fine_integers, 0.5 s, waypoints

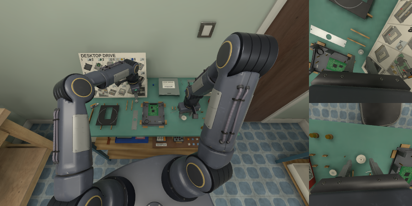R 370 -302 46, 1 0 -100, 8 100 0, 54. L 581 -33 82, 0 1 -100, 100 9 0, 33. Base. Head -15 54. Camera 44 -20 723, 56 -15 -82, -26 -97 0
36984,-30199,4585,1241,31337,0,5379,58144,-3268,8221,-21101,-23186,-94,3330,0,0,0,-2587,9504

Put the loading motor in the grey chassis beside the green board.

36999,-30209,4569,1241,31340,-3,5379,58246,-3267,4434,-21113,-23235,-122,3330,2,0,-2,-2579,9503
